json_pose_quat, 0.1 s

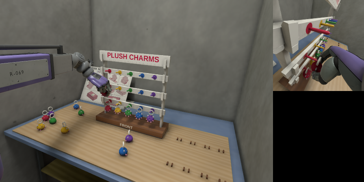R 725 91 214, 37 7 -93, 16 -99 -1, 31, tips 15 23 122, 24 69 123, 6 69 123, -8 29 65, -17 31 57. Base. Camera 16 -500 515, 84 46 -30, 49 -87 4
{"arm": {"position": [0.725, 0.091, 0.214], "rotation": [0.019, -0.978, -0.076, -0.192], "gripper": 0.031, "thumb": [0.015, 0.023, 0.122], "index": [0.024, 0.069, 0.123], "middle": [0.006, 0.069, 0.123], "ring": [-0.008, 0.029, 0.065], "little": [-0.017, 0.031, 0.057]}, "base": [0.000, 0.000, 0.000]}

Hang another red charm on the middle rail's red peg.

{"arm": {"position": [0.728, 0.091, 0.212], "rotation": [0.018, -0.978, -0.083, -0.190], "gripper": 0.016, "thumb": [0.016, 0.036, 0.119], "index": [0.024, 0.064, 0.122], "middle": [0.006, 0.063, 0.121], "ring": [-0.008, 0.029, 0.063]}}
